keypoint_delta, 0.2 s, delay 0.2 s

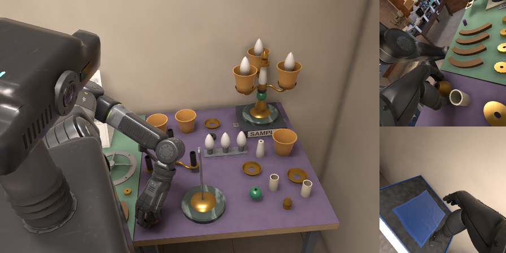R 307 300 -105, 0 100 0, 93 0 37, 96, tips 15 -12 123, 21 106 124, 4 106 125, -13 107 122, -28 104 102. L -176 789 569, 1 100 0, 62 0 78, 37, tips 15 -21 124, 23 -73 125, 6 -74 125, -10 -40 63, -21 -39 57. Base. Camera 811, -5 62 78, 100 8 0

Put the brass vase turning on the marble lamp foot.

R500500500500500500500500500 L507452502489499491510499511t501488498i499505499m500507498r500500495l500500496 B500500500
